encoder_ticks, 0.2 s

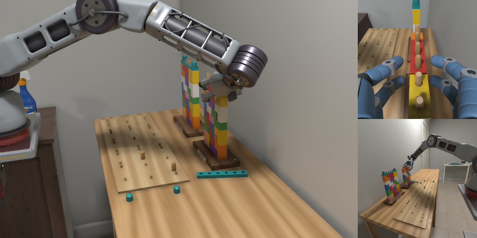R joints 32 60 56 50 101 -40, 895 -179 1056, 3 87 -49, 100 -2 3, 41, tips 19 -29 147, 18 28 147, -18 29 146, -18 -29 146. Torso joints 453. Camera 498 -1220 1386, 24 91 -35, 96 -27 -4
2417,2732,2686,2615,3192,1590,41,19,-29,147,18,28,147,-18,29,146,-18,-29,146,453

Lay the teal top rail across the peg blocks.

2419,2734,2680,2615,3196,1592,42,19,-29,147,18,29,147,-18,29,146,-18,-29,146,453
